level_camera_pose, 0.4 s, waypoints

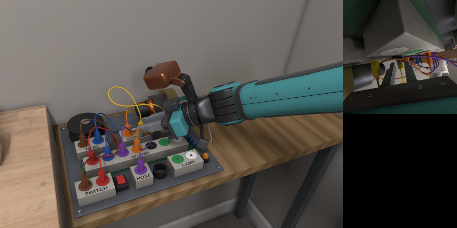R -50 415 542, -87 45 19, -20 1 -98, 23. Camera 461, 3 57 82, 100 -5 0
R488604385413545519480501402023

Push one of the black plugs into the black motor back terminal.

R503595382440575528457499410024
